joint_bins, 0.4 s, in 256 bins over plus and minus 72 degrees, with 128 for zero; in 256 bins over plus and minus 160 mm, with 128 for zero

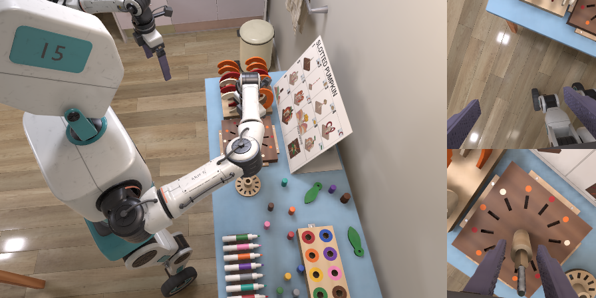R joints 93 8 -105 63 -81 79 -126, 549 -37 114, 0 0 -100, 0 -100 0, 47. L joints 117 64 -94 117 -70 102 -125, 371 280 298, 0 0 -100, 1 -100 0, 128. Torso joints 392. Base. Camera 136 -567 1138, 24 43 -87, 82 -56 -6

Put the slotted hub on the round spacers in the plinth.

132 129 130 129 130 132 128 95 128 128 128 128 128 128 128 255 128 128 128 128
